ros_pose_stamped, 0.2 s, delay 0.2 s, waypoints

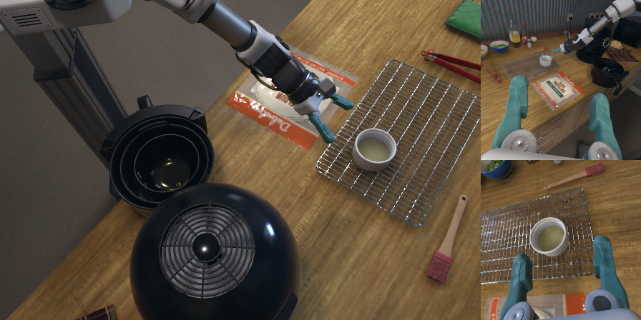R 558 -493 162, 65 -46 -61, -61 -79 -5, 72. L 479 125 428, 12 -97 -22, -98 -9 -15, 72. Camera 353 -914 844, 0 47 -88, 99 -12 -7
right_pose: {position: {x: 0.5582, y: -0.4932, z: 0.1623}, orientation: {x: 0.845, y: -0.298, z: 0.427, w: 0.120}}
right_gripper: {position: 0.0720}
left_pose: {position: {x: 0.4786, y: 0.1248, z: 0.4281}, orientation: {x: 0.543, y: -0.561, z: 0.498, w: 0.376}}
left_gripper: {position: 0.0720}

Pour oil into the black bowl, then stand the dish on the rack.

finished: true
